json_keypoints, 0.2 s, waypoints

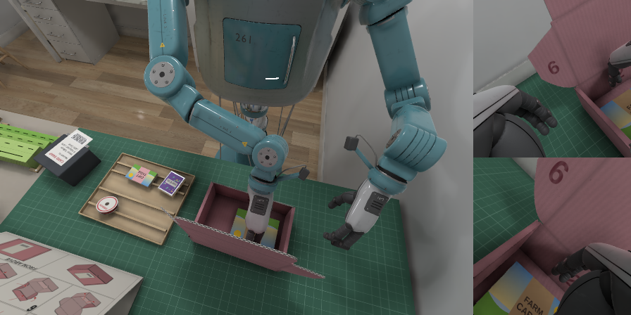R 542 62 54, 0 -1 -100, 99 -13 0, 96, tips 15 -10 124, 21 104 125, 4 104 125. L 520 229 129, -4 -24 -97, -99 14 0, 59, tips 15 -9 124, 21 -84 125, 4 -84 125. Base. Camera 688 26 630, -51 -7 -86, -16 99 1
{"right": {"points": [542.2, 63.2, 174.2, 484.7, 69.6, 54.1, 599.7, 54.4, 54.3], "thumb": [14.9, -9.9, 123.7], "index": [21.1, 103.8, 124.9], "middle": [3.9, 104.2, 125.3]}, "left": {"points": [524.9, 257.9, 245.0, 480.9, 234.6, 128.8, 559.5, 223.1, 128.5], "thumb": [15.2, -9.5, 124.4], "index": [20.7, -83.8, 125.0], "middle": [3.9, -83.9, 125.5]}, "base": [0.0, 0.0, 0.000]}

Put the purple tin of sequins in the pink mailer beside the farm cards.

{"right": {"points": [537.4, 32.1, 244.2, 484.2, 37.8, 124.2, 590.3, 23.8, 124.2], "thumb": [14.9, -4.9, 124.7], "index": [21.0, 97.6, 125.8], "middle": [3.9, 96.5, 125.2]}, "left": {"points": [524.6, 256.4, 245.1, 481.2, 233.8, 128.5, 560.1, 222.3, 128.6], "thumb": [15.2, -9.2, 124.4], "index": [20.6, -84.0, 125.0], "middle": [4.0, -84.1, 125.5]}, "base": [0.2, 0.1, -0.001]}
